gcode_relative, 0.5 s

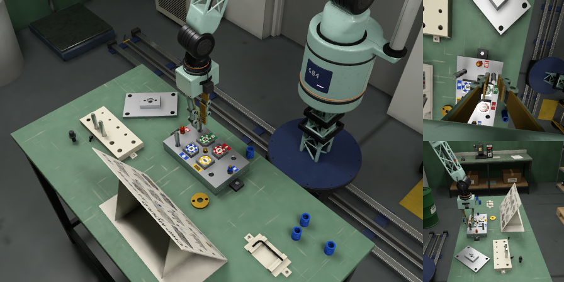R 708 -88 101, 0 0 -100, -100 1 0, 26. Base. Camera 1390 741 1198, -44 -50 -75, -74 67 -1

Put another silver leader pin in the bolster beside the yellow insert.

G91 G1 X4.2 Y-3.0 Z42.1 A0.0 B0.0 C0.0 S33.9
